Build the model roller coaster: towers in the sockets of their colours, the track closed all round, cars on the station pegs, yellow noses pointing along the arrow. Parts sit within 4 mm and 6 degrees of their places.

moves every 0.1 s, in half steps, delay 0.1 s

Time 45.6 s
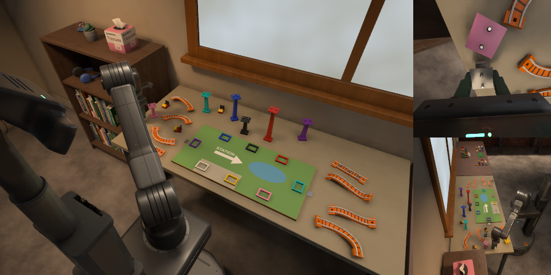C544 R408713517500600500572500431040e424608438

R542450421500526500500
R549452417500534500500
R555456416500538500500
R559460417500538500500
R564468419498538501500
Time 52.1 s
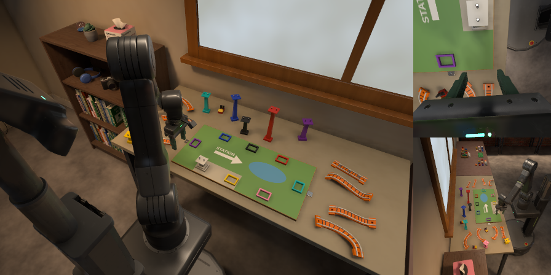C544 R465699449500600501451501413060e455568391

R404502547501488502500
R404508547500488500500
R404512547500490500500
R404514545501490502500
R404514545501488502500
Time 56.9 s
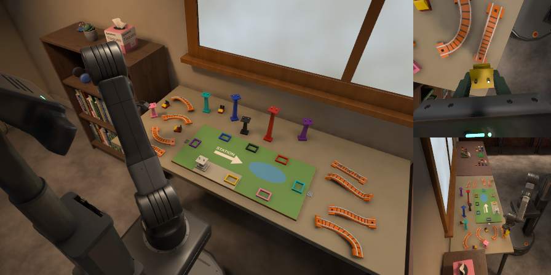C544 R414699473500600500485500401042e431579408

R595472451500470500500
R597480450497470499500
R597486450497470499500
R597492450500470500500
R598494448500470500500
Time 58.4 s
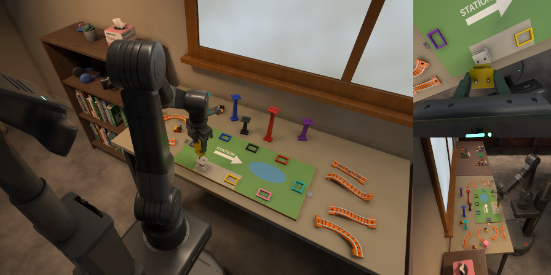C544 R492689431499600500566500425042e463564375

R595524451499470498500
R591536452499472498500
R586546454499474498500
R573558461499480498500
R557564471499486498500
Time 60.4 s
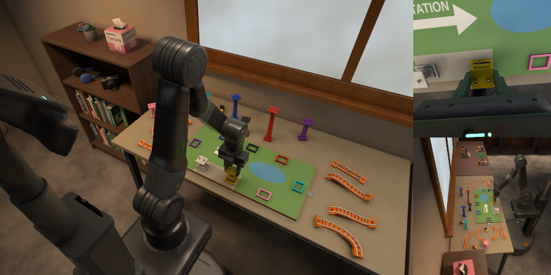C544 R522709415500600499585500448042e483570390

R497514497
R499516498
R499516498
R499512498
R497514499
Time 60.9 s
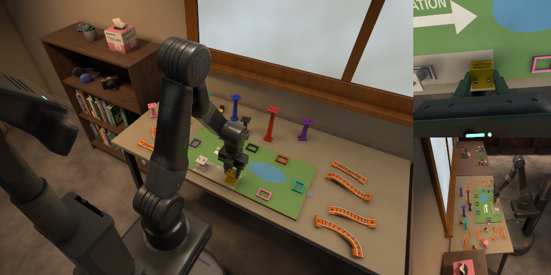C544 R522712415500600499586500448042e485572393

R499524498
R499528498
R500500500
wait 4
R500500500500500500520
hold
hold
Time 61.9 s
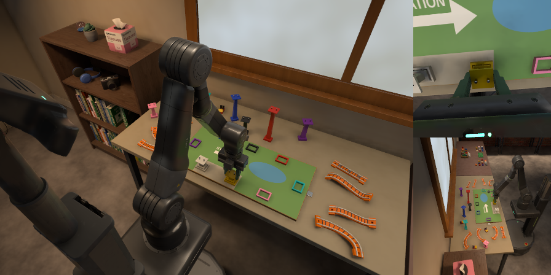C544 R522714415500600499586500448042e486572394

hold
hold
R499490498
R499476498
R497468499
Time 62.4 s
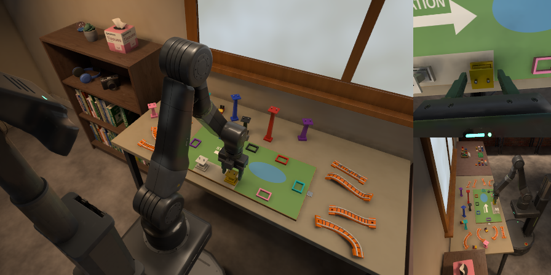C544 R522714415500600499586500448062e486572393

R498466501
R504472511
R511478526
R522476549500496500500
R532470571500494500500
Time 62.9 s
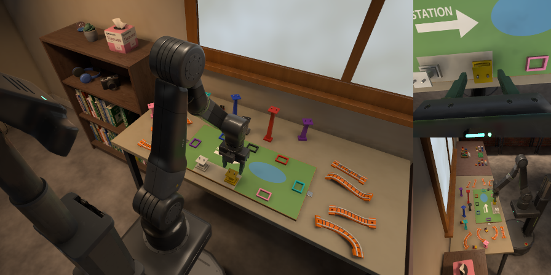C544 R523706418500600499586500448062e482569388

R540468588502494499500
R540466594502492499500
R537470597500490500500
R534474600500492500500
R530482602502492499500
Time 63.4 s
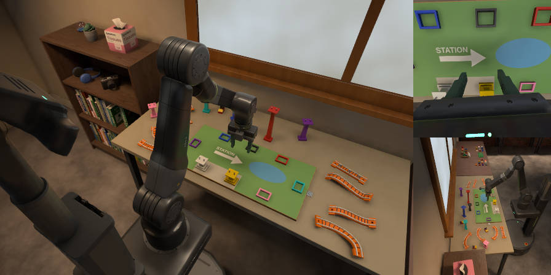C544 R533697441500600499589500454062e485573397

R525490604502492499500
R519496606502492499500
R519496606502492499500
R518496604502490499500
R518496602502492499500
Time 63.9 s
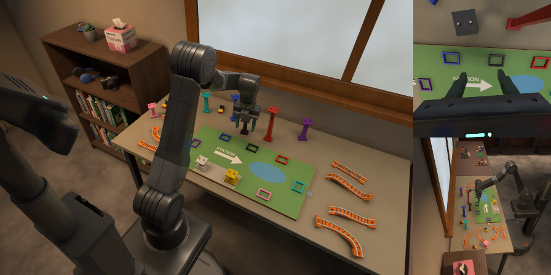C544 R540695470500600500592500461062e490583413

R516498590503494501500
R513498570
R509502542500498500500
R502508518
R499510504
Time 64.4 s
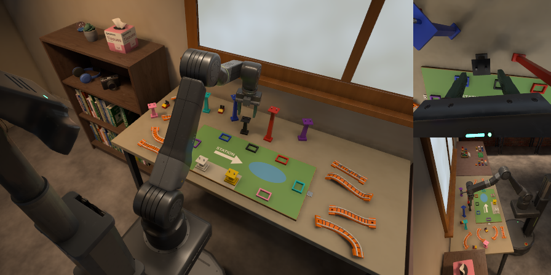C544 R544695491500600500594500466062e494594426

hold
hold
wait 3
R499498496
hold
hold
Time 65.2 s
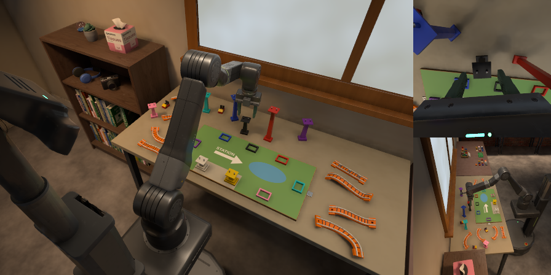C544 R544696492500600500594500466062e494595426

R499506498500504500500
R499514498500506500500
R497530499
R497540499500502500500
R499536498
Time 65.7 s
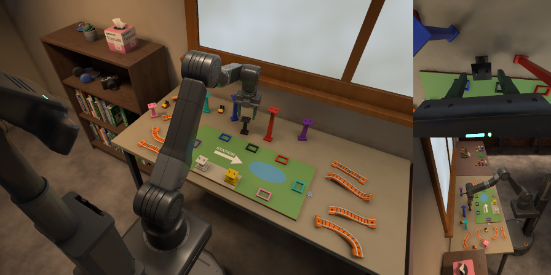C544 R544698492500600500593500464062e494596427

R499522498502500499460
R499510498502500499460
R499504498500500500460
hold
R499500498500500500460
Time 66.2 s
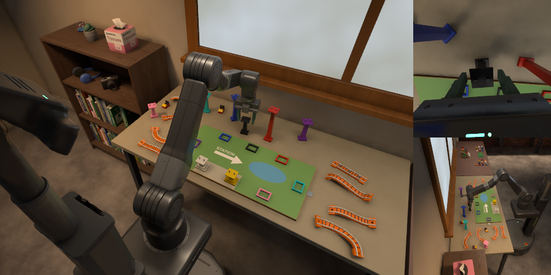C544 R544706492500600500593500463062e495599429

R499498498500500500460
R499498498500500500490
R499498498500500500490
R499498498500500500490
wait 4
R499488498
R499478496
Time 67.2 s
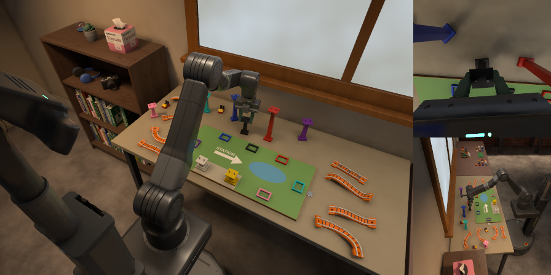C544 R544706492500600500593500463042e495599429

R500470483
R503466467501502497500
R506454445501508497500
R509450424499512496500
R514466408499516498500
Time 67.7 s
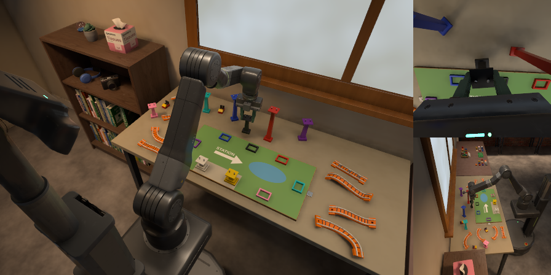C544 R545696483501600501591499460042e494592423

R517488405501518502500
R519504417499516504500
R515514435499510503500
R509518461498506501500
R502514482
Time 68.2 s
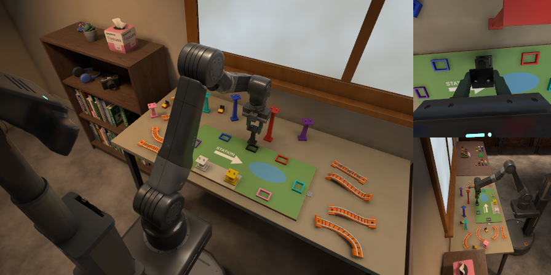C544 R549696462500600500586500448042e494583410

R500508494500500500500
hold
hold
hold
R497502499
R497508499
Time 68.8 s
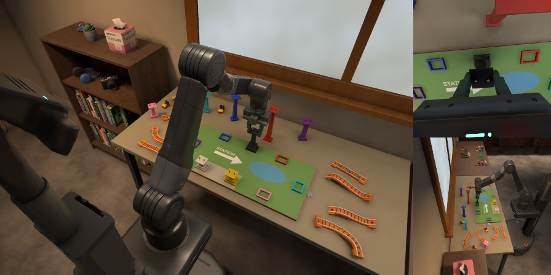C544 R550697461500600500585500448042e495583410

R499514498
R500516500501500502500
R499514498
R499512498
R497514499
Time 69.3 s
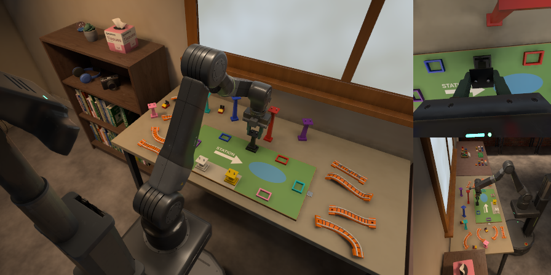C544 R550701461499600500585501448042e497585411

R497524499
R497528499
R497526499
R497526499
hold
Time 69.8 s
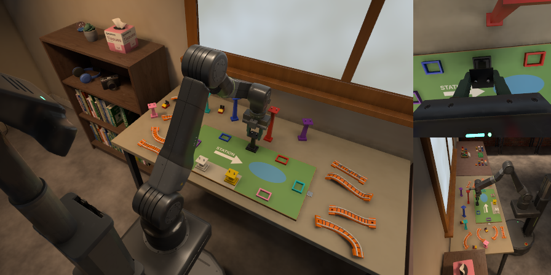C544 R550703461500600500585500448042e497586412

hold
R497514499
R497502499500500500520
R497500499
R497498499
hold
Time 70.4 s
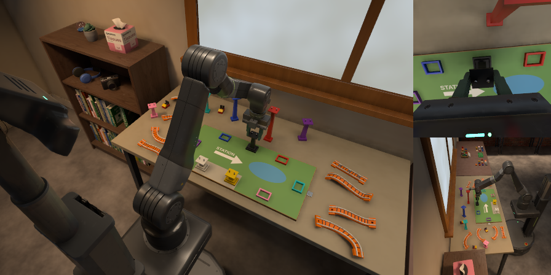C544 R550703461500600500585500448055e497586412

R499494498
R499484498
R499472498
R499464498
R499462503
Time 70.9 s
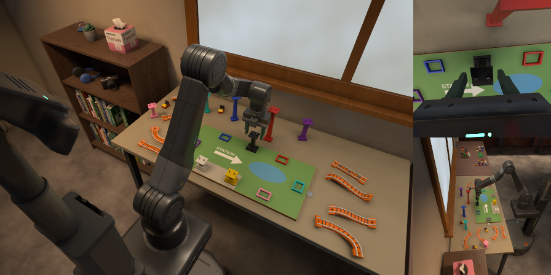C544 R550700461500600500585500448062e496584411

R498456518500506500500
R497450533500512500500
R495440551500522500500
R491436563500532500500
R483442576500538500500
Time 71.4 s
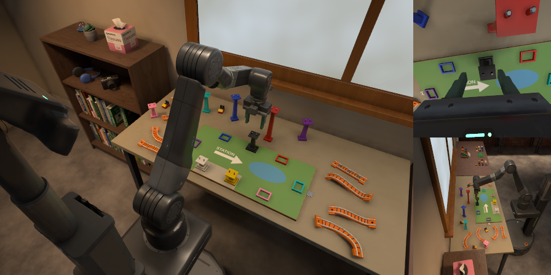C544 R550689466500600500582500443062e493582410

R477454583501538502500
R472464589501536502500
R471472589500536500500
R467486591500538500500
R465500591500538500500
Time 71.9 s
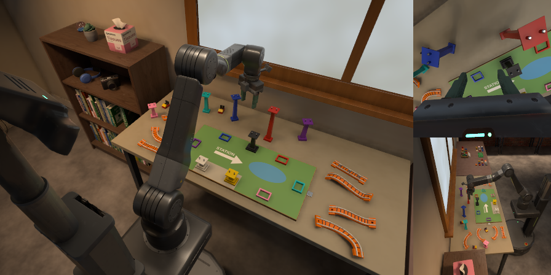C544 R544675491500600500555500416062e491589420

R465510591500538500500
R465516587502536499500
R471518572502526499500
R477518555502514499500
R486516531502506499500
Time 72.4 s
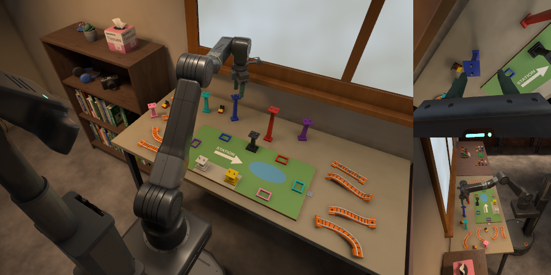C544 R535678515500600500525500403062e489603436

R495514510
R500508500
hold
hold
hold
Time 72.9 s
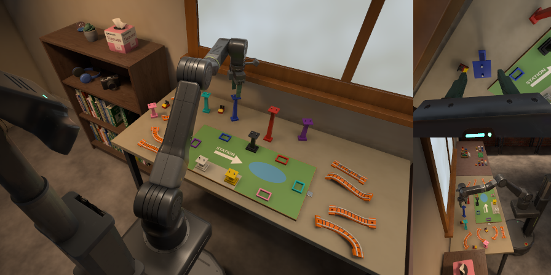C544 R533681519500600500522500403062e488607439

R501506497
R501516497499502503500
R501530497
R501538497
R499534498
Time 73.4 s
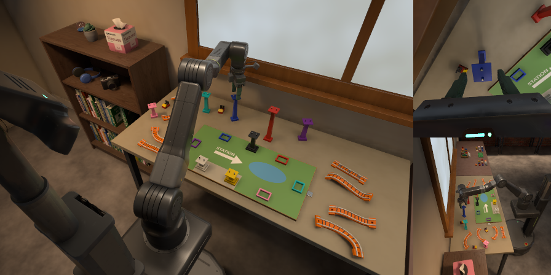C544 R533686519499600500522500402062e489608440

R499522498500500500460
R499512498502500499460
R499506498502500499460
hold
R499498498500500500460
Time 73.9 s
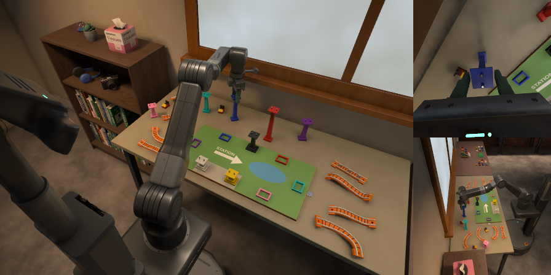C544 R533691519499600500522500402040e489609441

R501498497500500500490
R501498497500500500490
R499498498500500500490
R499498498
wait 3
R499484498
R499468496500502500500
R495448485500512500500
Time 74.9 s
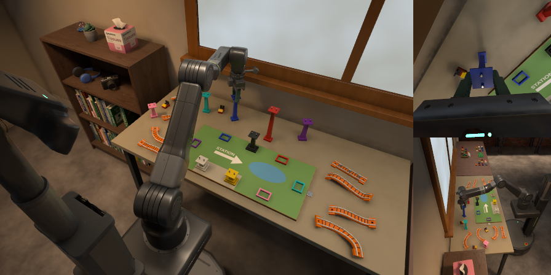C544 R533690520499600500522500402040e489609441

R490436472502522499500
R485434459504530499500
R481442447504536499500
R478454438502538499500
R472464429502538499500
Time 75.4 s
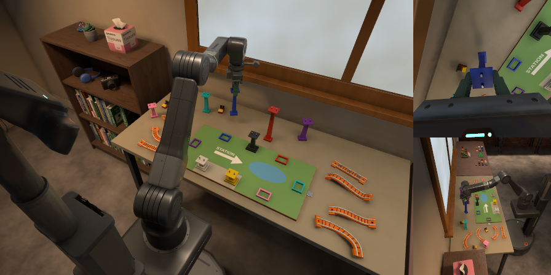C544 R531677513500600502503502400040e485596431

R471476425500538500500
R472488423499538503500
R473510427499538503500
R472526429497536503500
R474540435496530501500
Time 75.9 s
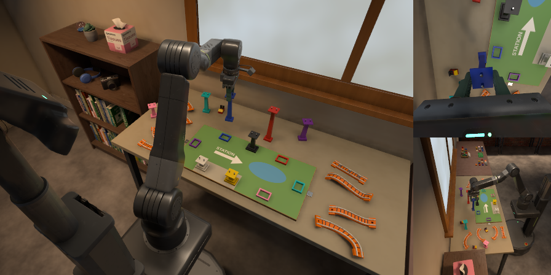C544 R523671492501600503464503407040e479581415

R480546444498524501500
R486542462498514501500
R493532481
R496518495
hold
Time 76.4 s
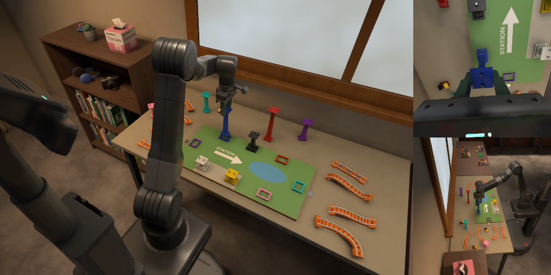C544 R518682480500600500448500415040e477578410

hold
hold
R501502497
R501508497503500501500
R501512497
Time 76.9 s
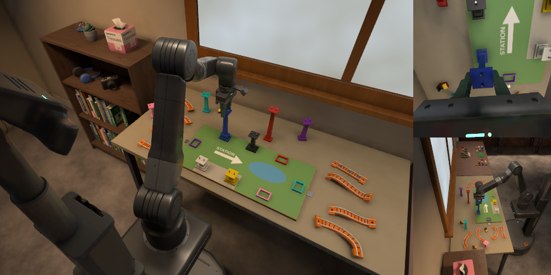C544 R518684480500600500448500415040e477578410

R501514497
R499514498
R500512500
R499514498
R499520498
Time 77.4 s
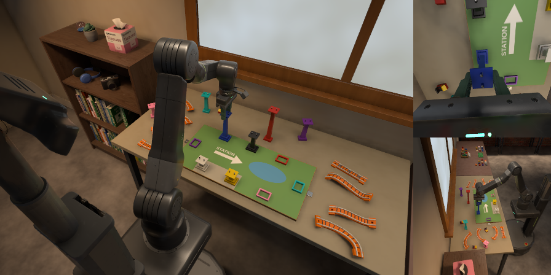C544 R518687480500600501448501415040e478579412

R499524498
R499526498
hold
hold
R499512498
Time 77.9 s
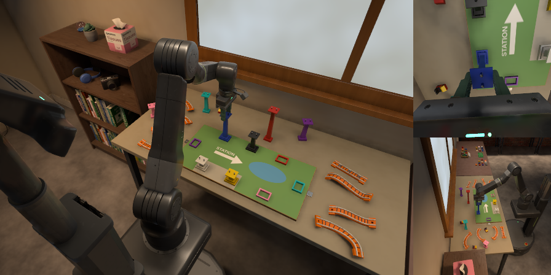C544 R518688480500600501448501415040e479580413

R501500497501500502520
R501498497
R499498496502500499500
hold
hold
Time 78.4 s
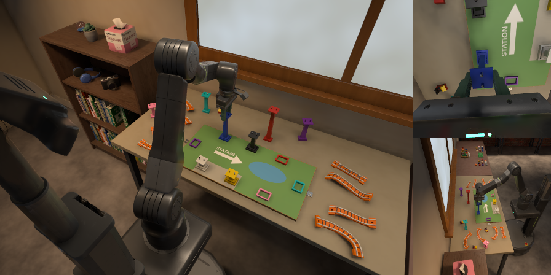C544 R518688480500600501448501415040e478580412

hold
R499496498
R499484498
R499474498
R499468498
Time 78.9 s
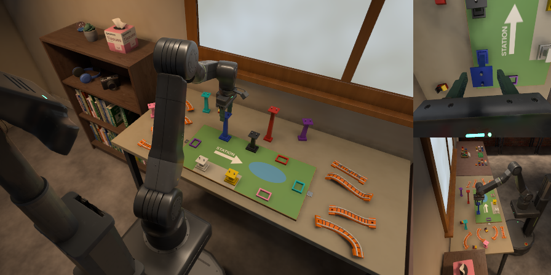C544 R518686480500600502448501415060e478579411

R498466501
R491470510
R480474522
R467474544498496501500
R457470564498494501500
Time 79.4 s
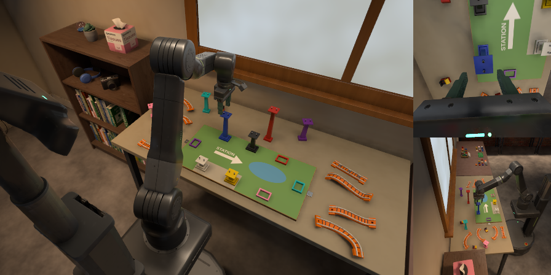C544 R516679483500600502448501415060e476578410

R452478579498492501500
R452490585498490501500
R459506592498490501500
R466520593498490501500
R471530591500490500500
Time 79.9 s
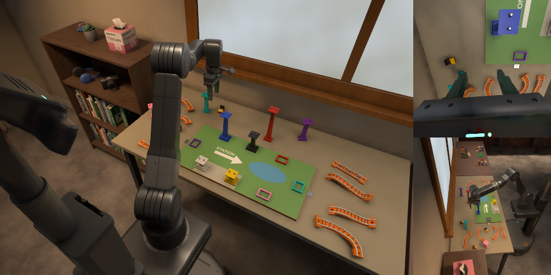C544 R505675505499600499455499411060e472586423

R475534590503490501500
R475534590504490501500
R476534587504492499500
R480530573502494499500
R486524554502496499500
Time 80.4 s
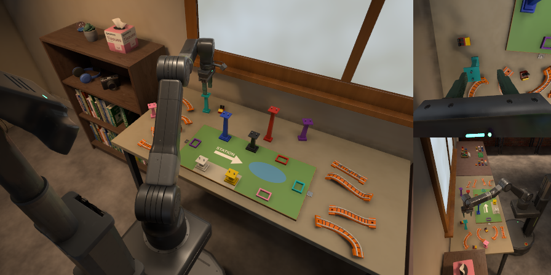C544 R497685532500600500464500407060e470606443

R492518531
R495514510
R500508500
hold
hold
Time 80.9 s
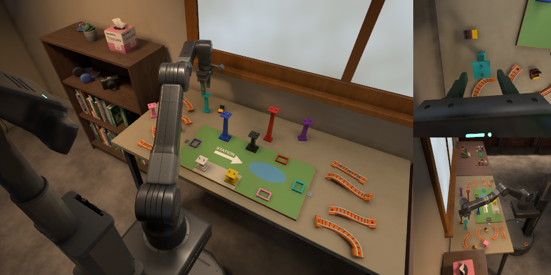C544 R495690538500600500465500406060e469616450

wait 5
R501506497500498500500
R501516497
R501530497
R501540497
R501536497
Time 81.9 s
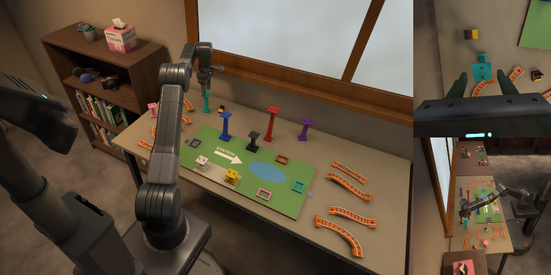C544 R495693538500600500466500406060e470617450

R499524498500500500460
R499510498501500502460
R501504497501500502460
hold
R501498496500500500460
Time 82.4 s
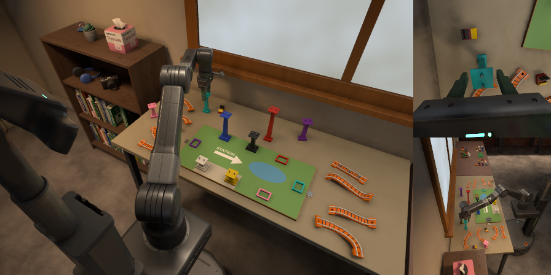C544 R495700538499600500466500406047e470619452

R499498496500500500490
R499498498500500500490
R501498497500500500490
R501498497
hold
